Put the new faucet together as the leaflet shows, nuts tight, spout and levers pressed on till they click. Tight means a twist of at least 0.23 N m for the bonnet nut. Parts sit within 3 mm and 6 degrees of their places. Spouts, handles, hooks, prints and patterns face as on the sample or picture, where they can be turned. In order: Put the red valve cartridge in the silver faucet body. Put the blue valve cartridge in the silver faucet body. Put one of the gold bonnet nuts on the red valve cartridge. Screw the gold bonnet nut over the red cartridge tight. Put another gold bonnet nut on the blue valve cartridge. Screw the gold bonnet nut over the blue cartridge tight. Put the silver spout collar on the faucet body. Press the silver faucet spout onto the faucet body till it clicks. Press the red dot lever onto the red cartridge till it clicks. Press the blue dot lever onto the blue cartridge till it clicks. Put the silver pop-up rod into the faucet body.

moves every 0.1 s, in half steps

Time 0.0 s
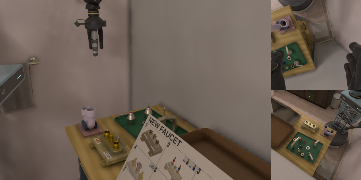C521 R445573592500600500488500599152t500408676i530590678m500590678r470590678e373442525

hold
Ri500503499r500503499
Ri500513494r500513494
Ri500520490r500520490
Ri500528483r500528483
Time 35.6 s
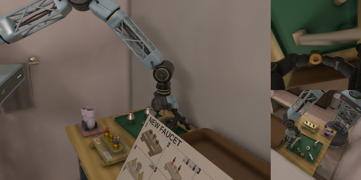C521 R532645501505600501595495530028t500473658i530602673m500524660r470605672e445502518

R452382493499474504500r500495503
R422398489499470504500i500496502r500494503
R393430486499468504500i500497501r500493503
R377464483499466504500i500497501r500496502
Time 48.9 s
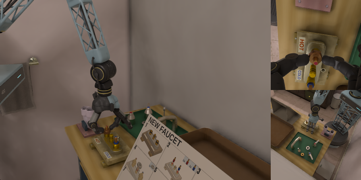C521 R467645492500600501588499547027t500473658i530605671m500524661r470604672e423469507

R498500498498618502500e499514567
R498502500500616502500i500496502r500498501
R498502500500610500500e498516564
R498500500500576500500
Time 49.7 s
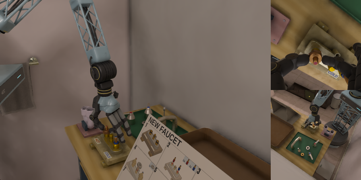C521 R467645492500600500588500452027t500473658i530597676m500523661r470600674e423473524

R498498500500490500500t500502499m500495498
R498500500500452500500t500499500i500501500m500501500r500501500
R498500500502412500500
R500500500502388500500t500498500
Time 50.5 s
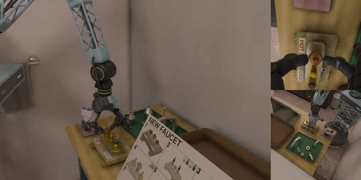C521 R467645492500600500579500562033t500471658i530598676m500527661r470601674e423469506

R500500500502382500500t500498500i500511493r500510493
R500500500500384500500i500518489m500500499r500516489
R500500500500390500500i500519487r500518487e498498460
R500500500500426500500i500513491r500514489
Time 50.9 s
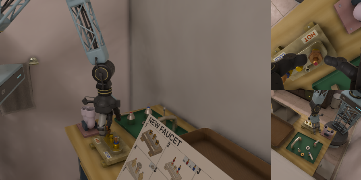C521 R467645492500600500507500600037t500469658i530615665m500529660r470614665e424468496

R500498498502470500500i500505496r500509493
R500498500i500506495r500506496
Rt500501500
Rt500502500i500506494m500499500r500501499
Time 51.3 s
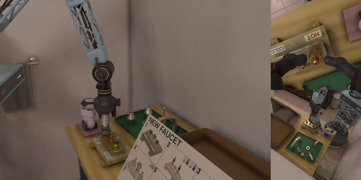C521 R467645492500600501494499600037t500469658i530619662m500529660r470625657e423468493

Rt500505500m500495500
hold
Rt500504500m500495500
Rt500503500m500495500
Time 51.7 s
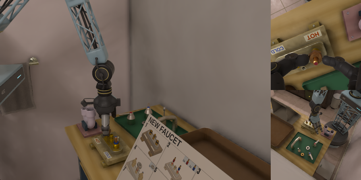C521 R467645492500600501494499600028t500473658i530620662m500524661r470622660e423468493

Rt500498500m500499500
Rt500501499i500504497m500496498r500502498
Rt500503498i500500499m500491496r500498502
Rt500506497i500496504m500489494r500494505
Ri500492506r500492506
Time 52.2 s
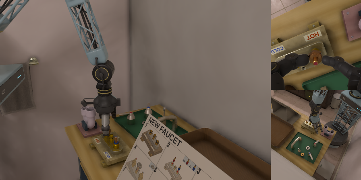C521 R467645492500600501494499600027t500473658i530618663m500524660r470617663e423468494

R500500498500504500500t500507497i500492506m500487494r500492506
R500500498500542500500i500492505r500494504
R500500500498586500500i500492505r500498501
R500500500498614500500i500492505
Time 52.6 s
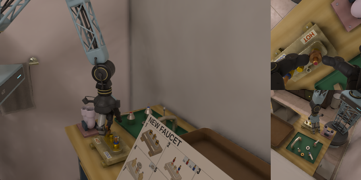C521 R467645492500600500533500595027t500473658i530608669m500524660r470605672e423468497

R500500500500620500500i500492505r500502498e501504557
R500502498500618500500i500492505
R498502498500618500500i500492504
R498502498498618500500
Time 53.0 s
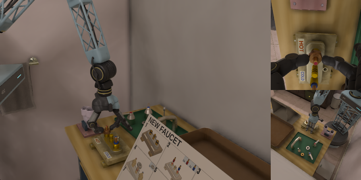C521 R467645492500600501593499537027t500473658i530598675m500524660r470602674e423469508

R498502498498618500500
R498502500500616502500i500497501e498516565
R498502500500610500500
R498502500500574500500
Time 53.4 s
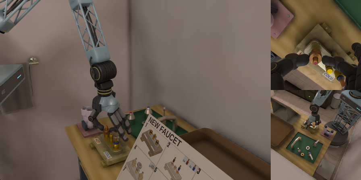C521 R467645492501600500591500459027t500473658i530595676m500524660r470602674e423472521

R498502500500532500500
hold
hold
R498500500t500504498m500492497r500504498
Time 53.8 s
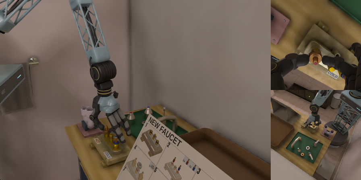C521 R467645492501600500588500453027t500473658i530594676m500524660r470602674e423473523

R498500500498490500500t500501500m500498500r500501500
R498500500500454500500t500499500m500501500
R498500500500414500500
R500500498500388500500t500498500m500501500
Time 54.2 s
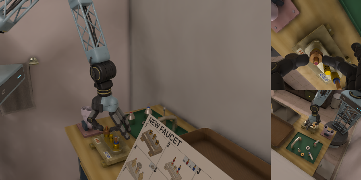C521 R467645492500600500600500491028t500473658i530594676m500524660r470601675e423471518

R500500500500382500500t500497500i500502499m500502500r500502499
R500500502500382500500t500496500i500506497m500504500r500505497e504490446
R500500500500382500500m500504499
R500500500500382500500t500498500i500510495r500508495
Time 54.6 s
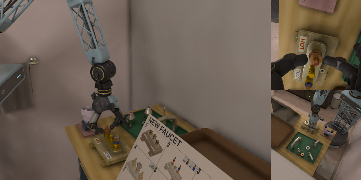C521 R467645492500600500572500570036t500469658i530599674m500528660r470605672e424469507

R500500500500382500500i500516491m500501500r500512491
R500500500502384500500i500519488r500510493
R500500500502388500500i500515489r500513489e499498453
R502498498500426500500i500510492r500512491
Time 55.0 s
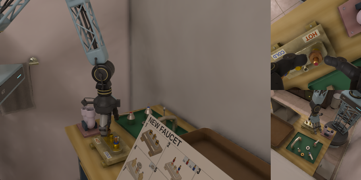C521 R467645492500600500499500600037t500469658i530619662m500529660r470615665e424468496

R500498500500470500500i500506495
Rt500501500i500504496r500508493
hold
Rt500502500i500502498m500499500
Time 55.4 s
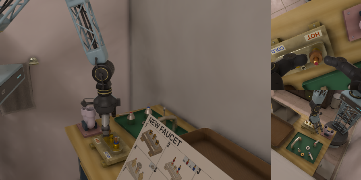C521 R467645492500600500493500600036t500469658i530623657m500529660r470624657e423468495

Rt500505500m500495500
hold
Rm500495500
Rt500503500m500495500
Rm500499500
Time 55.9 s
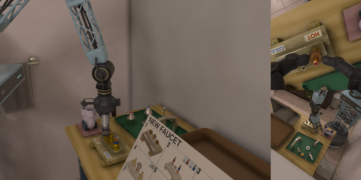C521 R467645492500600500494500600027t500473658i530625656m500524661r470625657e423468495

Rt500500499i500498502m500496498r500499501
Rt500503498i500495504m500492496r500496504
R500502500500504500500t500505497i500493506m500488494r500492507
R500500500500542500500i500492506r500492507
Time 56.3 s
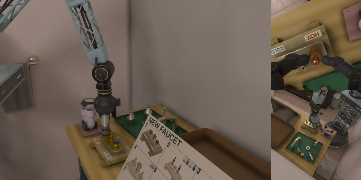C521 R467645492500600500497500600027t500473658i530620661m500524660r470620661e423468495

R500500500500588500500t500507497i500492506m500487494r500492507
R500500500500614500500i500492506r500491507
R498500500500618500500i500492505
R498502500500618502500i500492505r500495503
